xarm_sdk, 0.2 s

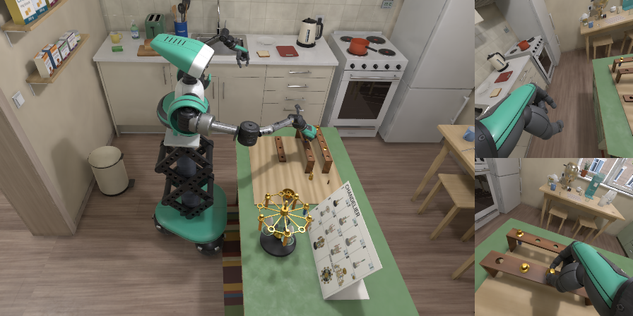R 690 -23 146, 3 34 -94, 99 -11 -1, 0, tips 15 36 124, 16 59 125, 7 44 68, -9 41 60, -21 40 54. L 327 405 380, 13 -23 -97, -87 -50 0, 16, tips 15 -25 124, 15 -69 126, 6 -43 74, -10 -40 66, -22 -39 59. Base. Camera 193 -1431 1278, 5 73 -68, 100 -3 4
right.set_servo_cartesian([689.8, -23.0, 145.9, -179.5, -19.9, 83.8])
right.set_gripper_position(4)
right.move_thumb(15.1, 36.3, 124.0)
right.move_index(16.1, 59.3, 125.0)
right.move_middle(6.5, 44.1, 68.0)
right.move_ring(-9.5, 40.5, 60.0)
right.move_little(-21.1, 40.2, 54.4)
left.set_servo_cartesian([327.3, 404.6, 379.6, 180.0, -15.1, -60.0])
left.set_gripper_position(141)
left.move_thumb(15.5, -25.1, 124.2)
left.move_index(15.4, -69.0, 125.7)
left.move_middle(5.8, -43.1, 74.4)
left.move_ring(-10.0, -40.1, 66.1)
left.move_little(-21.6, -39.4, 59.3)
base.move(0.0, 0.0, 0.0)

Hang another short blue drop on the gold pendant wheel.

right.set_servo_cartesian([690.0, -22.9, 169.5, -179.5, -19.9, 83.8])
right.set_gripper_position(0)
right.move_thumb(16.0, 46.9, 120.5)
right.move_index(17.6, 49.0, 121.3)
right.move_middle(6.5, 44.1, 65.7)
right.move_ring(-9.5, 40.5, 57.8)
right.move_little(-21.1, 40.1, 53.0)
left.set_servo_cartesian([327.0, 404.6, 379.8, 180.0, -15.1, -60.0])
left.set_gripper_position(143)
left.move_thumb(15.2, -24.5, 124.2)
left.move_index(14.7, -68.9, 125.2)
left.move_middle(5.7, -43.2, 74.6)
left.move_ring(-10.1, -40.0, 66.1)
left.move_little(-21.5, -39.5, 59.4)
base.move(0.0, -0.1, 0.0)
